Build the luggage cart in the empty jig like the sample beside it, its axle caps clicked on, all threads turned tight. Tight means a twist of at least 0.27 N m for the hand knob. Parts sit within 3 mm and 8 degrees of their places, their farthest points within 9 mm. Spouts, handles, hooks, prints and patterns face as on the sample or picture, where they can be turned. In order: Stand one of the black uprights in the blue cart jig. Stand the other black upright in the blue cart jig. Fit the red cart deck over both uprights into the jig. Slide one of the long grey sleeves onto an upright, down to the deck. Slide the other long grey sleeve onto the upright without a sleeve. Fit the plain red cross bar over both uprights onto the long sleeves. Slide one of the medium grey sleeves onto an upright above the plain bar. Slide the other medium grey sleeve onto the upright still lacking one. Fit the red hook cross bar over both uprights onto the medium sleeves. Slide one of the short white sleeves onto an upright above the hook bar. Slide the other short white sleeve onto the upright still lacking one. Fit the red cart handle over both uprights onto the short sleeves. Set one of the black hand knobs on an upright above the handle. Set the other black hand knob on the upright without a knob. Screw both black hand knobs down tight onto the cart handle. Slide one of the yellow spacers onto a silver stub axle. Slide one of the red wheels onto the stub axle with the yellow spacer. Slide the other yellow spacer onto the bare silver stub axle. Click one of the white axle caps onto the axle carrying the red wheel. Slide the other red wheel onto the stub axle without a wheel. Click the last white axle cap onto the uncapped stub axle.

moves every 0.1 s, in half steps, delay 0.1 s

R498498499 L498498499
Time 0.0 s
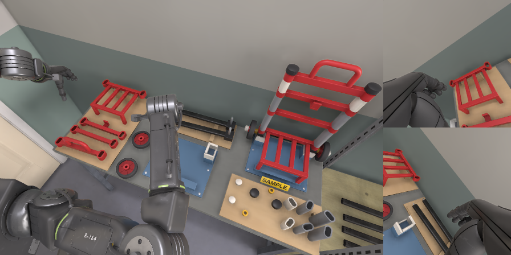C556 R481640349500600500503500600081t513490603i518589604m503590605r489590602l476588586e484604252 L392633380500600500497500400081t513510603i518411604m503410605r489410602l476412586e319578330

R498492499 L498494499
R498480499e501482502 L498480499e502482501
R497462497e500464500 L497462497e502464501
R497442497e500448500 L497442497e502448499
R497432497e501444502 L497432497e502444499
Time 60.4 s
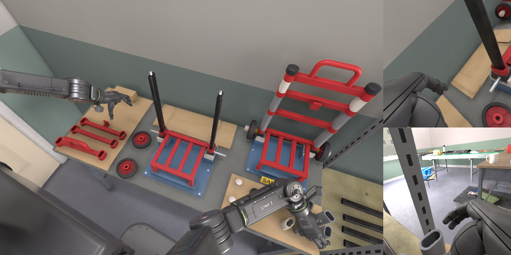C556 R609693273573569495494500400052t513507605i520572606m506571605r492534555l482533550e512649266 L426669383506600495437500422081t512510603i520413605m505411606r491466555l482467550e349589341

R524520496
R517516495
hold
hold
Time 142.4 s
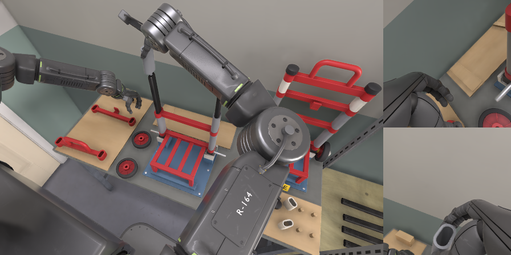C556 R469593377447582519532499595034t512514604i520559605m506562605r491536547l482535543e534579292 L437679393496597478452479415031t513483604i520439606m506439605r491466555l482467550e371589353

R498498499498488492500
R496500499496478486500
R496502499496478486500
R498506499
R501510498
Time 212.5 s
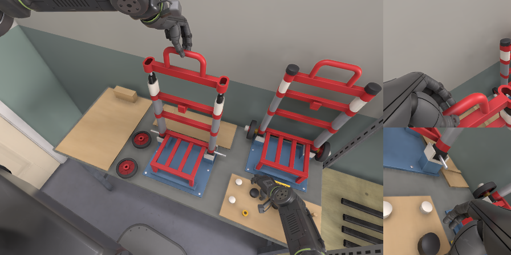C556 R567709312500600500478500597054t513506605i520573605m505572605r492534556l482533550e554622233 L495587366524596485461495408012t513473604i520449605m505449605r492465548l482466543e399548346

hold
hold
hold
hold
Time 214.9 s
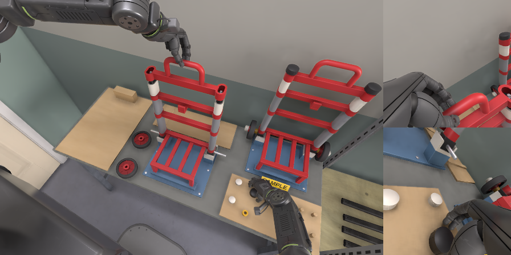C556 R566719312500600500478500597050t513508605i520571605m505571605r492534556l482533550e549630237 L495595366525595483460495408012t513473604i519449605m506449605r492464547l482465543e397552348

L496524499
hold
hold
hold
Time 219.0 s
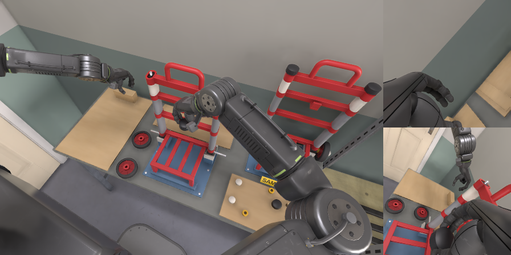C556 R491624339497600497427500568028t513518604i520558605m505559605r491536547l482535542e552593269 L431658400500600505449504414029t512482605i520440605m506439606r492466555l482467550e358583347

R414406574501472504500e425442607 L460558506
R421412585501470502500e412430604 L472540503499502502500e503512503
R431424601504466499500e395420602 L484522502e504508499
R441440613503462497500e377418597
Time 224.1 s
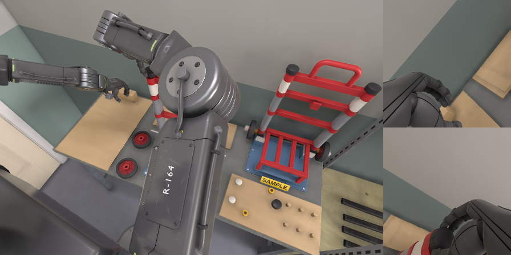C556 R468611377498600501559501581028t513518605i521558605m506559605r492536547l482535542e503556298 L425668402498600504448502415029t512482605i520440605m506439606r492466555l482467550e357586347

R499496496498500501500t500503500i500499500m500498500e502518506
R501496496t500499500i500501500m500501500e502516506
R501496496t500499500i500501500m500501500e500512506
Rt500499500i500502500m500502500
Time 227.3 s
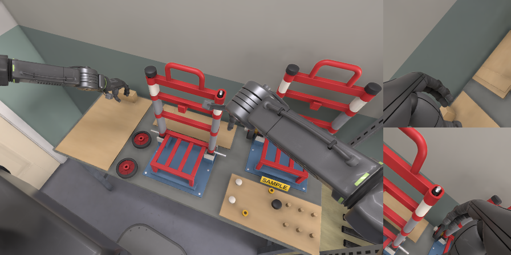C556 R533621332492600504535499594050t513508605i520571606m506570606r492534556l482532550e560565238 L425668402498600504448502415029t512482605i520440605m506439606r492466555l482467550e357586347

R592612455
R592612455e515578448
R589614454499500502500
R589614454
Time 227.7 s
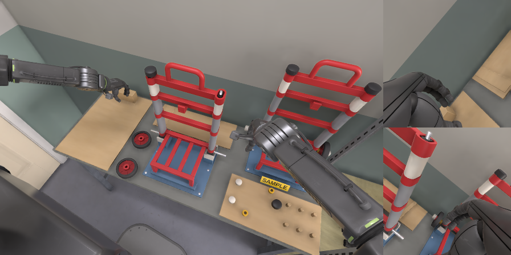C556 R548640325490599504534500594050t513508605i520571606m506570606r492534556l482532550e563577229 L425668402498600504448502415029t512482605i520440605m506439606r492466555l482467550e357586347

R587614452
R585616453
R580618452499502498500
R578620452499502496500e499550498 Le504500501
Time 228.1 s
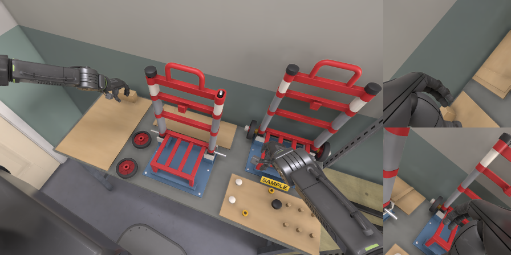C556 R562658318489599503534501594050t513508605i520571606m506570606r492534556l482532550e563584226 L425668402498600504448502415029t512482605i520440605m506439606r492466555l482467550e357586347

R574622452498504494500
R570624453498504492500
R566626452497506490500
R560626453497506488500
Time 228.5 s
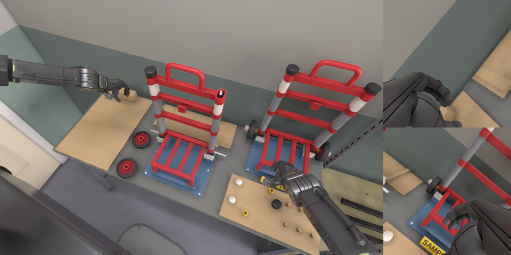C556 R573676311491600503535501594050t513508605i520571606m506570606r492534556l482532550e563590226 L425668402498600504448502415029t512482605i520440605m506439606r492466555l482467550e357586347

R556624454497506488500
R549614458497506488500
R542600464
R532582473498504492500
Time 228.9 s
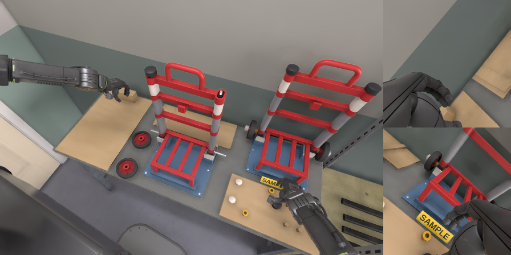C556 R583696304496600501538500592050t513508605i520571606m506570606r492534556l482532550e562600230 L425668402498600504448502415029t512482605i520440605m506439606r492466555l482467550e357586347

R522560482
R513538488
R505520495
hold
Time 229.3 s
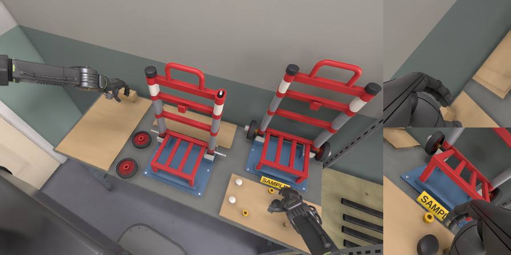C556 R587708300499600500540500592050t513508605i520571606m506570606r492534556l482532550e560609233 L425668402498600504448502415029t512482605i520440605m506439606r492466555l482467550e357586347

hold
R498498499
hold
hold
hold
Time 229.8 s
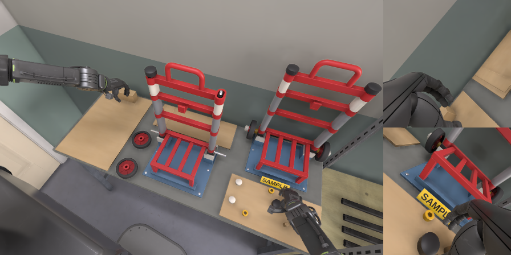C556 R588709300500600500540500592050t513508605i520571606m506570606r492534556l482532550e560609233 L425668402498600504448502415029t512482605i520440605m506439606r492466555l482467550e357586347

hold
hold
R496498501
hold
hold
R496498501
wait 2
R498500499
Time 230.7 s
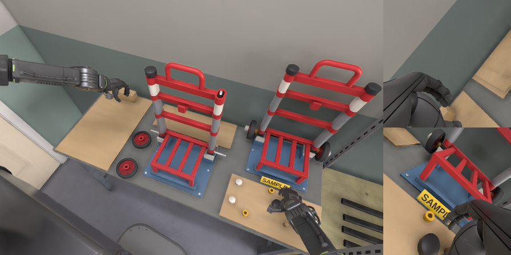C556 R587709301500600500540500592050t513508605i520571606m506570606r492534556l482532550e560609233 L425668402498600504448502415029t512482605i520440605m506439606r492466555l482467550e357586347

R498508499
R498516499
R498528501
R498534501
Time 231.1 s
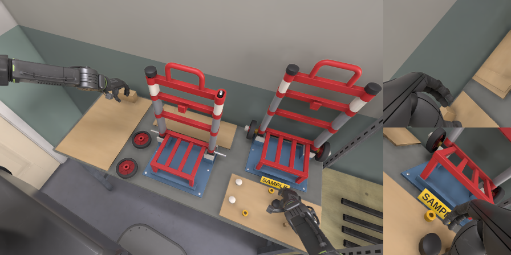C556 R587710301500600500540500592050t513508605i520571606m506570606r492534556l482532550e559610234 L425668402498600504448502415029t512482605i520440605m506439606r492466555l482467550e357586347

R498538501
R498536499
R498530499
R497522497501500498500
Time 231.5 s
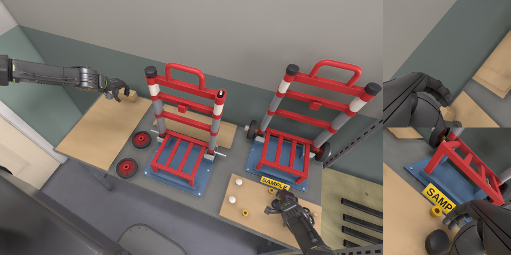C556 R587717301500600500540500592050t513508605i520571606m506570606r492534556l482532550e557616237 L425668402498600504448502415029t512482605i520440605m506439606r492466555l482467550e357586347

R498512499
hold
hold
R499500498
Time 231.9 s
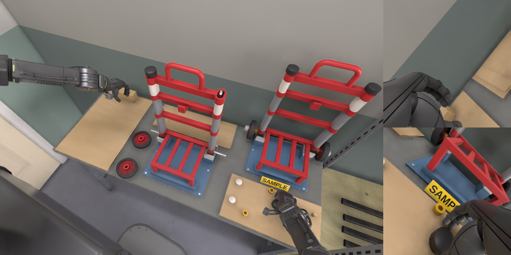C556 R587719301500600501540499592050t513508605i520571606m506570606r492534556l482532550e556618237 L425668402498600504448502415029t512482605i520440605m506439606r492466555l482467550e357586347

hold
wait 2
Rt500504500i500496500m500495500
R498500499
Rt500504500i500496500m500495500
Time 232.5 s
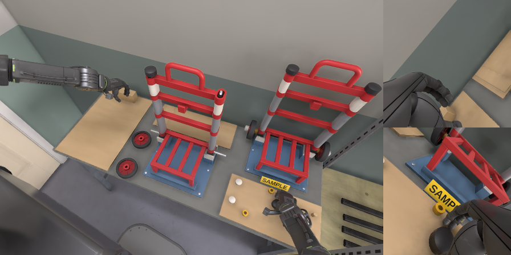C556 R587719301501600501540499592046t513510605i520569606m506568606r492534556l482532550e556618237 L425668402498600504448502415029t512482605i520440605m506439606r492466555l482467550e357586347

R498502499t500504500i500495500m500494500
Rt500504500i500494500m500494500
Rt499504500i500494500m500494500
Rt499505500i500494500m500494500
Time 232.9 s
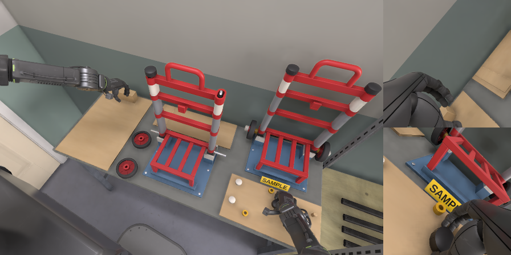C556 R587719301501600501540499592035t513514605i520563606m506561606r492534556l482532550e556618238 L425668402498600504448502415029t512482605i520440605m506439606r492466555l482467550e357586347

Rt499500500i500493500m500499500
Ri500493499
Rt500504499i500498499m500497499
R497492497t501513498i499497499m499494498r500500499l500501499 L501492496t500505500i500495500m500495499
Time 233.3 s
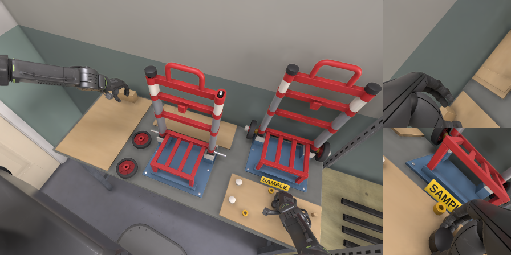C556 R587719301501600501540499592033t512513605i520557606m506560606r492534556l482532550e556618238 L425668402498600504448502415029t512482605i520440605m506439606r492466555l482467550e357586347

R498478499t502518497i499495499m499492498r500500497l501500498 L502482493501502502500t500509500i500491500m500492499
R496458499t502516497i499493499 L507462486501504502500
R490438503500498500500i499492498m500492497l501500498 L513440478501508502500i500495500
R476418510498496501500r500500498l501500498 L519416470501510504500
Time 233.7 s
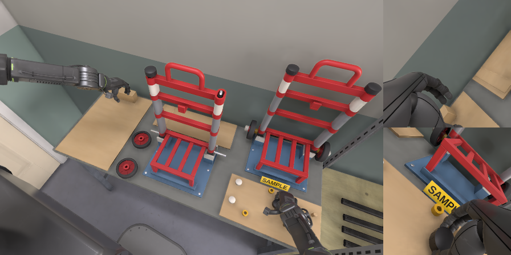C556 R587716301501600500540499592030t513516605i520558606m505559606r492534553l483533548e558615234 L426665401497600504447502415045t512489605i520432605m506432605r492466555l482467550e356584346

R458400521499492502500t501515497i499491498r500500498e525424477 L524394465499514504500
R440388532497488503500t501517496m500492497r500500498l500500498 L531380461499516504500
R427382538497484503500t501519495i499491497m500491497r500500498l500500498 L537372459497518505500
R422380541496480501500t501520495i498490497r500500498 L545372459497518505500
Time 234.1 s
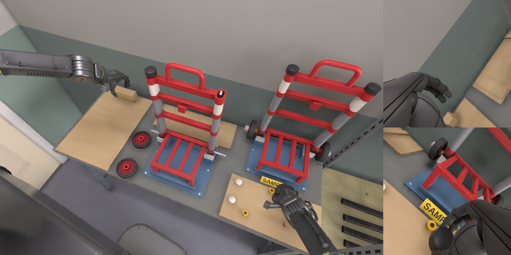C556 R581700305500600499536500593029t513516605i520557606m505558605r492534551l483533546e561603230 L430648395495600504441501420047t512490605i520431605m506431605r492466555l482467550e353578344

R418378542496476501500r500500498l500501498 L552374462497518505500
R421376544496472501500r500500498 L558376462499518502500e526446505
R424374543497466503500 L565376464499518502500
R426372542497462503500 L569378465498520501500
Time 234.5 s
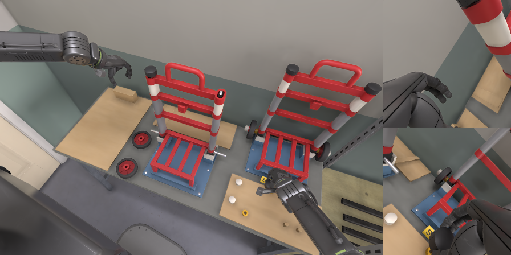C556 R569681312501600497524502597029t513516604i520557605m505558605r492534549l482534544e563593228 L438628389493600504433498426047t512490605i520431605m506431605r492466555l482467550e356569344

R428370540499456502500r500501499l500501499 L571382465496522501500
R429370537498454501500 L575388464496524499500
R431368537500450500500 L579396463496526499500e558452509
R433370536500448500500 L579412463497528495500e560458509
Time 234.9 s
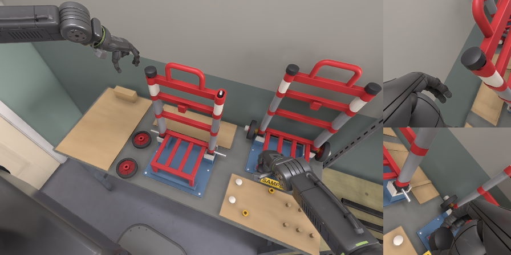C556 R559663318501600496504503600029t513516604i520557605m505558605r492535548l482534543e563587228 L449612385493600503426497433047t512490605i520431605m506431605r492466555l482467550e362563346

R435372536500446500500r499501499 L578434465496530493500
R437374537500446500500e497460536 L570460467496530491500
R438376541501446502500e495458545 L561482472496528491500
R438378545501448502500 L546502478496522493500
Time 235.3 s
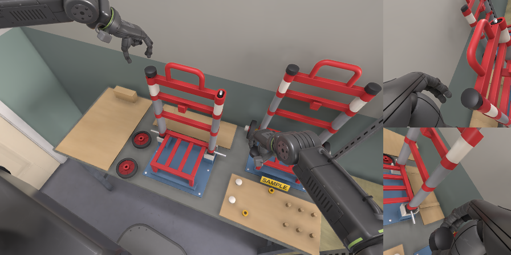C556 R548640324503600497472504596029t513516604i520557605m505558605r491535547l482535543e563579232 L463599379496600502415498448047t512490605i520431605m506431605r492466555l482467550e372558347

R436382548501448502500 L529514486498514494500
R436384554501448502500 L514518492499508496500
R435388560501448502500
R432394570501448504500
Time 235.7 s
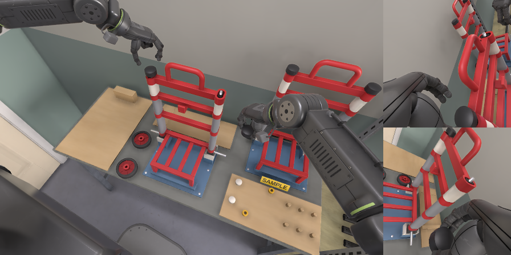C556 R539622332503600497446504584029t513516604i520557605m505558605r491535547l482535543e561573243 L468601377499600501411500455047t512490605i520431605m506431605r492466555l482467550e374559349

R430402580503448503500e460468616
R434416586503452505500e451472620
R438434585503458505500t500519496r500501500
R449460573502466506500
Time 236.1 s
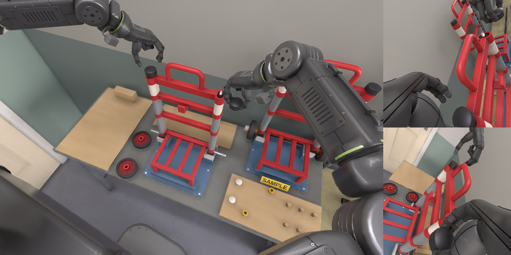C556 R528606345501600499424502566029t513516604i520557605m505558605r491536547l482535543e554568261 L468602377500600500411500455047t512490605i520431605m506431605r492466555l482467550e374559349

R461490556501474504500
R474512536502482501500
R486526516
R495526503 L501498496
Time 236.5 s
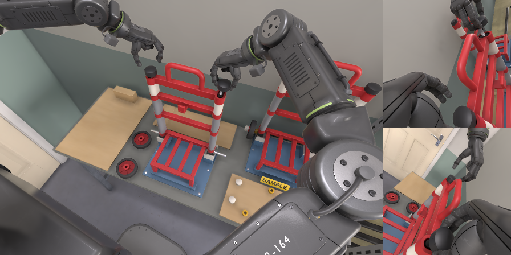C556 R522605355499600499416500554029t511516605i520557605m505558605r491536547l482535543e549570272 L468602377500600500411500455047t512490605i520431605m506431605r492466555l482467550e374559349

hold
hold
hold
hold
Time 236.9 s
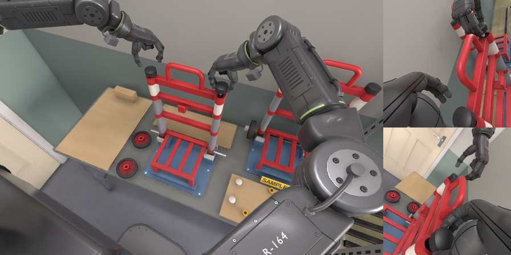C556 R521607355499600500415499553029t511516605i520557605m505558605r491536547l482535543e549571272 L468602377500600500411500455047t512490605i520431605m506431605r492466555l482467550e374559349

hold
Rt502520496
L497500497
hold
hold
R499500496
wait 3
R501498498498500501500
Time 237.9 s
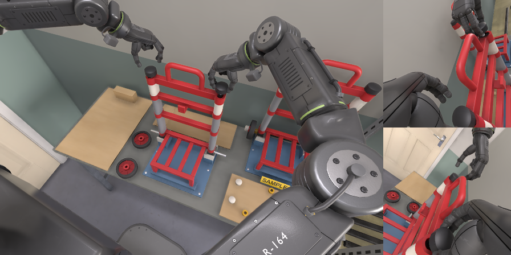C556 R521608355499600500415499553029t511516605i520557605m505558605r491536547l482535543e549571271 L468602377500600500411500455047t512490605i520431605m506431605r492466555l482467550e374559349

R501500498
R501504498
R499508496498500501500t503520495
R499510496
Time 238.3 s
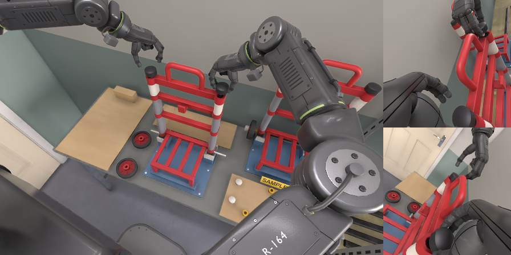C556 R522608355499600499415500553029t511516605i520557605m505558605r491536547l482535543e549571272 L468602377500600500411500455047t512490605i520431605m506431605r492466555l482467550e374559349

R499510496
R499510496
R498510499500504500500
R499508498499520498500e504494493
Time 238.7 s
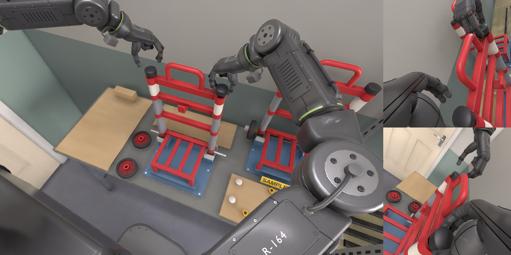C556 R522610355499600499415500553029t512516605i520557605m505558605r491536547l482535543e549572272 L468602377500600500411500455047t512490605i520431605m506431605r492466555l482467550e374559349

R499508498499544498500e512480474
R501502498499580498500
R501498496499612498500
R499498496499634498500
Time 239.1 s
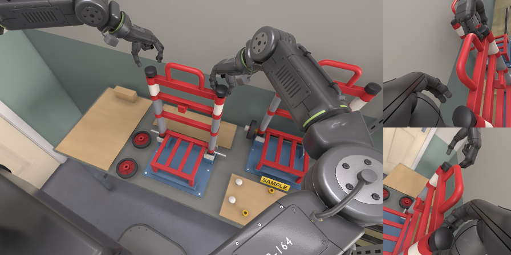C556 R522611355500600498433501574029t512516605i520557605m505558605r491536547l482535543e551569268 L468602377500600500411500455047t512490605i520431605m506431605r492466555l482467550e374559349

R499500496501644498500e475398476
R499500498501646498500
R499500498501646498500e431398529
R501500498501646498500
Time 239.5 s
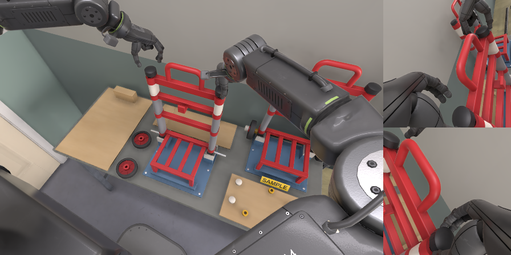C556 R522611355499600497514503599029t512516605i520557605m505558605r491536547l482535543e546551264 L468602376500600500411500455047t512490605i520431605m506431605r492466555l482467550e374559349

R501500498501646496500
R501498498500638494500
R501498498498622494500
R501498498499584496500
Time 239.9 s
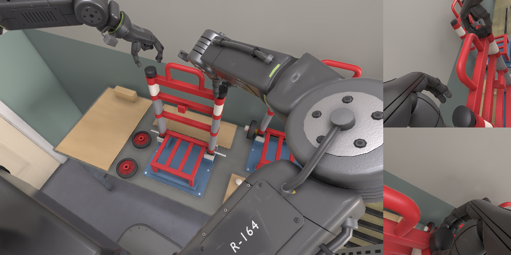C556 R522611355499600499578502562029t512516605i520557605m505558605r491536547l482535543e534544274 L468602377500600500411500455047t512490605i520431605m506431605r492466555l482467550e374559349

hold
R499498496499518498500
hold
hold
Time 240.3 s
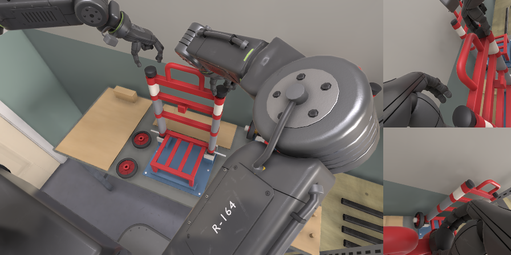C556 R522611355499600499589501545029t512516605i520557605m505558605r491536547l482535543e530543277 L468602377500600500411500455047t512490605i520431605m506431605r492466555l482467550e374559349

hold
R499500496500498500500t502510499i499495499m500495499 L499498498500498500500
R499500496500494500500t500499500i500499500m500499500 L499498498500496500500
R499500496500492500500i500501500m500501500 L499498498500492500500
R499500496500488500500t500499500i500502500m500502500 L499500496500490500500
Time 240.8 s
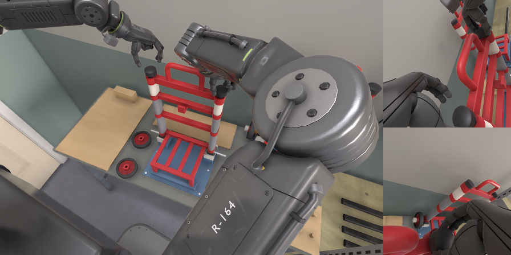C556 R522611355500600499589501546031t512514605i520558606m505559606r491536547l482535543e530543277 L468602377500600500411500454047t512490605i520431605m506431605r492466555l482467550e374559349

R499500496500476500500t500499500i500502500m500502500 L499500496500478500500
R499498498501460502500t500498500i500502500m500503500 L499500498500460500500
R501498498501430502500t500494500i500509500m500508500r500498502l500500502 L499498498500432500500
R501498496501404502500t501497499i500510499m500509499r500499503l500499502e562522446 L501498496500408500500e543454489
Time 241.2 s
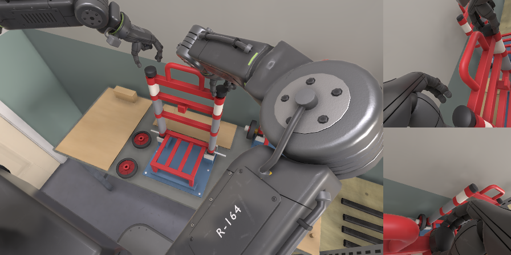C556 R522611355500600498581501559036t512513605i520561606m505562606r491536547l482535543e534544274 L468602377500600500419500442047t512490605i520431605m506431605r492466555l482467550e375557348

R501498496501386502500i500506499m500505499r500498505l500498505 L501498496502390499500
R501498496503378503500t501501500i500501500m500501500r500500504l500499503 L503496495502382499500e582434481
R501498498503374503500m500499500r500500502 L501496498502380499500e602416465
R501498498503374503500i500499500r500500502l501500501 L499498498502380501500e622402445
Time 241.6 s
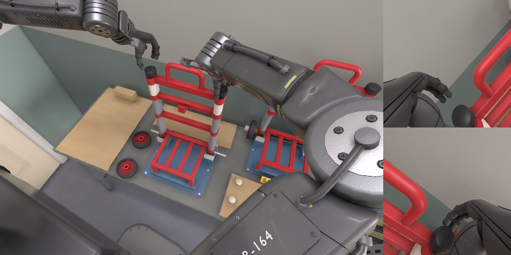C556 R522611355499600497532503595046t513511604i520569605m505569605r491534552l482533547e545551265 L468602376500600499464499407047t512490605i520431605m506431605r492466555l482467550e386547345

R502498499503378503500i500499500m500499500l501500501 L498498499502382501500e634402429
R499498498503386503500r500500502 L498498499502388501500e633424430
R498496499505406503500r500500502l500500501 L498506499502406501500
R497496497507430502500l500500501 L496518499502426501500
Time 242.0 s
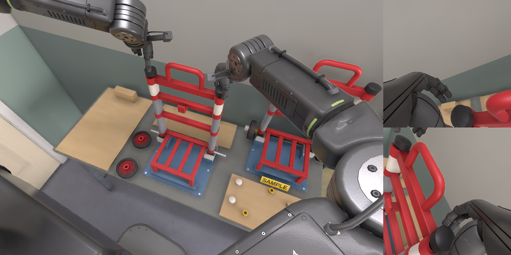C556 R522611355500600497474503597044t513511605i520568605m505568605r492534554l482533548e551560263 L468602377500600499520499402047t512490605i520431605m506431605r492466555l482467550e401535337

R496498499506458500500l500500501 L496530499500442500500e566512491
Rl500500501 L496536499500450500500e562514492
L496534499500456500500e559512489
R497498497500498500500 L497530497500462500500e553512488
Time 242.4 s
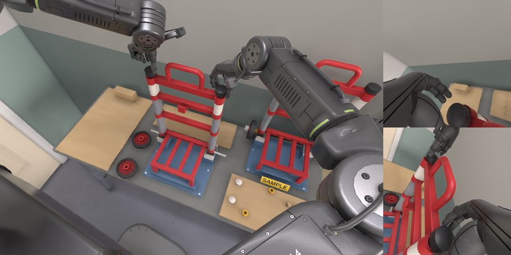C556 R522611355500600500445500584044t513511605i520568605m505568605r492534555l482533549e552566264 L468607377500600500558500418047t512490605i520431605m506431605r492466555l482467550e415535333

L499518496500474500500e537510492
hold
L498502499
hold
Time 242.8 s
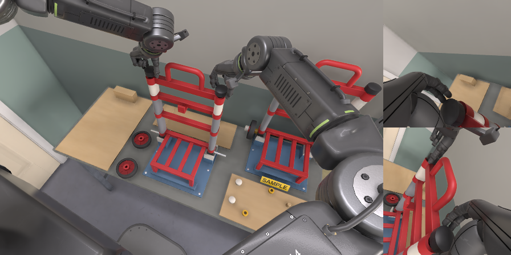C556 R522611355499600500445499583044t513511605i520568605m505568605r492534555l482533550e552566264 L468610377500600500569500427047t512490605i520431605m506431605r492466555l482467550e419536332

hold
hold
hold
hold
L496500499
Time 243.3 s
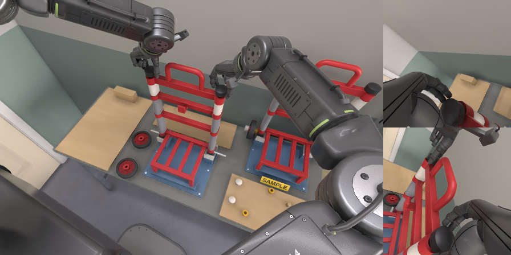C556 R522611355499600500445500584044t513511605i520568605m505568605r492534555l482533550e552566264 L468610377500600500569500427047t512490605i520431605m506431605r492466555l482467550e419536332

hold
hold
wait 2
R498498499500502500500t500503500i500497500m500497500 L498498499500504500500t500496500i500503500m500502500
R498498499500508500500t500505500i500495500m500495500 L498498499500508500500t500494500i500505500m500505500
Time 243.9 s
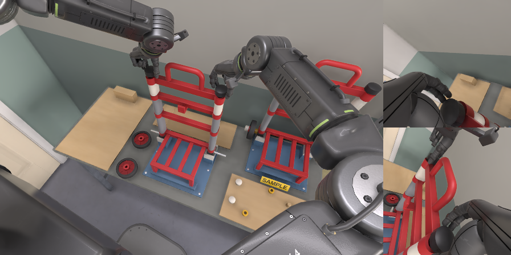C556 R522611355499600500445500584044t513511605i520568605m505568605r492534555l482533550e552566264 L468611377500600500569500427047t512490605i520431605m506431605r492466555l482467550e419536332

R498498499500524500500i500495500m500495500 L498498499500524500500i500505500
R498498499499542498500t500505500i500495500m500495500 L498498499500542500500t500495500i500505500m500504500
R498498499499574498500t500504500i500495500m500495500e487444489 L498500499500574500500t500496500i500505500m500504500e437494519
R495498497499600498500t500505500i500495500m500495500 L496498499499600498500t500496500i500505500m500504501
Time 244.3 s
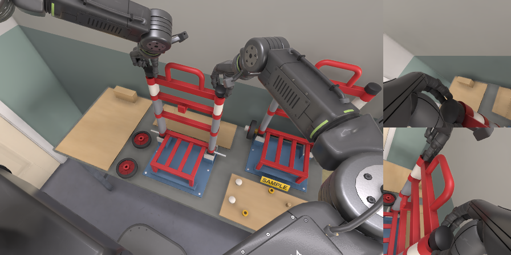C556 R522611355499600500454500589034t513516605i520562605m505562605r492534555l482533550e552565263 L468611377500600500561500421036t512485605i520436605m506436605r492466555l482467550e417535333

R495498497500618500500t501503500i500498500m500499500 L495500497499618498500t500498500i500505500m500504500e378522549
R496498499500626500500t502510498i499496499m500497499r500500499l501500499 L495500497499628498500t499500500i500505500m500499500e358560566
R498498501502630499500t503517496i499492498m500493497r500500497l501500498 L498500499501630498500t499495499i500501500m500502499e354582567
R498498501501632498500t503518495i498491498m500492497e422440558 L496500501501630498500t500487497i499504499m500505498r500500498l500500499
